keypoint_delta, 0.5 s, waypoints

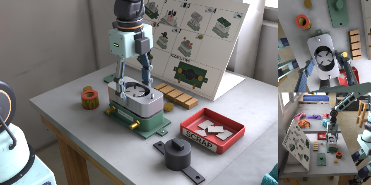R -32 426 712, 0 100 -1, 73 0 68, 75. Camera 513, -2 51 86, 100 5 0

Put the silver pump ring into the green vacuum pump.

R500504500509501507492500492
